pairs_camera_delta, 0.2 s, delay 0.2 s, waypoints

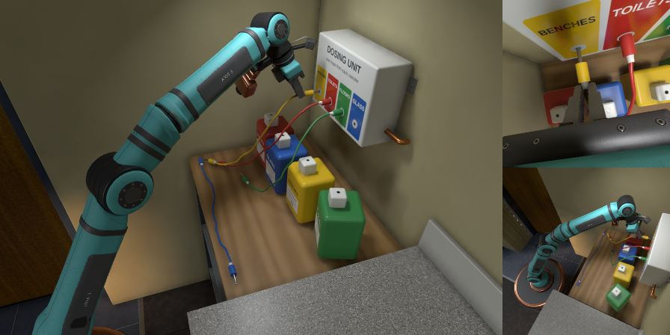R 150 -232 1046, 45 61 65, 30 58 -76, 8. Camera 1630, -2 -79 -61

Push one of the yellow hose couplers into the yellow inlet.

position x=+10 y=-3 z=+4 grip=-8
